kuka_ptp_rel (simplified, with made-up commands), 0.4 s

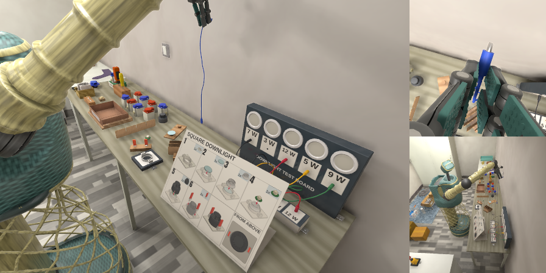R joints 132 22 73 82 -68 -77 53, 828 24 619, 41 12 -90, 10 -99 -8, 11. Torso joints 679. Base. Camera 203 -853 685, 51 68 -53, 81 -58 4

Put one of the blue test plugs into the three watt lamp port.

PTP_REL {A1 -2.92, A2 6.83, A3 -4.07, A4 8.55, A5 -6.00, A6 5.72, A7 1.47}
GRIP(0.5)
SET_torso({t1 1.1})
